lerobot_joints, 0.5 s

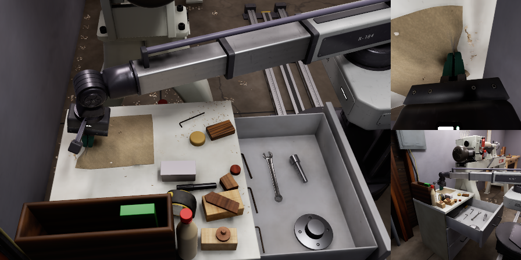R joints -15 193 193 -4 -77 -74, 852 210 638, 24 0 -97, 97 -1 24, 2. Torso joints 345. Base. Camera 620 808 1383, -5 -63 -77, -100 7 0
{"j1.pos": -15.5, "j2.pos": 193.4, "j3.pos": 193.4, "j4.pos": -3.9, "j5.pos": -76.7, "j6.pos": -73.5, "grip.pos": 2, "t1.pos": 345.4, "forward.pos": 0.0, "left.pos": 0.0, "turn_left.pos": 0.0}

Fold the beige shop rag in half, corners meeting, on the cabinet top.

{"j1.pos": -17.6, "j2.pos": 147.4, "j3.pos": 147.4, "j4.pos": -13.2, "j5.pos": -55.0, "j6.pos": -67.7, "grip.pos": 0, "t1.pos": 347.1, "forward.pos": 0.0, "left.pos": 0.2, "turn_left.pos": 0.0}
